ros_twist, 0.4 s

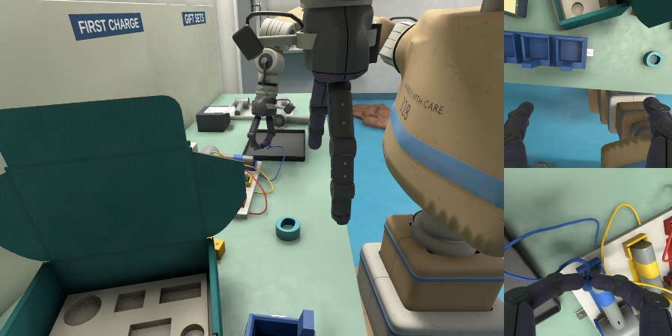R 403 -254 72, 14 24 -96, 53 80 28, 6, tips 0 -12 130, 0 11 131. L 319 240 273, 0 0 -100, 0 -100 0, 126, tips 0 75 146, 0 -74 147. Base. Camera 378 517 419, 6 -88 -47, -100 -4 -5

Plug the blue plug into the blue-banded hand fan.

right_twist: {linear: {x: 0.097, y: -0.004, z: 0.061}, angular: {x: 0.64, y: 0.49, z: -0.56}}
right_gripper: {position: 0.000}
right_thumb: {thumb_x: 0.000, thumb_y: 0.007, thumb_z: -0.004}
right_index: {index_x: 0.000, index_y: -0.010, index_z: -0.010}
left_twist: {linear: {x: 0.000, y: 0.000, z: 0.000}, angular: {x: 0.00, y: 0.00, z: 0.00}}
left_gripper: {position: 0.126}
left_thumb: {thumb_x: 0.000, thumb_y: 0.000, thumb_z: 0.000}
left_index: {index_x: 0.000, index_y: 0.000, index_z: 0.000}
cmd_vel: {linear: {x: 0.000, y: 0.000}, angular: {z: 0.000}}
